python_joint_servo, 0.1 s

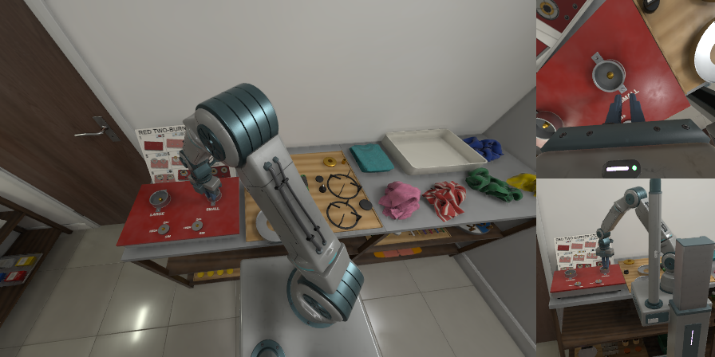R joints -46 33 -4 105 3 42 71, 426 341 144, 0 1 -100, -51 -86 -1, 13. Torso joints 554. Base. Camera -1 144 760, 63 -6 -78, -9 -100 0
arm.servo_j([-0.795, 0.575, -0.064, 1.839, 0.061, 0.725, 1.233])
arm.gripper.move(0.013)
torso.move(0.554)
base.move(0.000, 0.000, 0.000)

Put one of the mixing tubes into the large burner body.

arm.servo_j([-0.706, 0.501, -0.070, 1.878, 0.062, 0.767, 1.140])
arm.gripper.move(0.029)
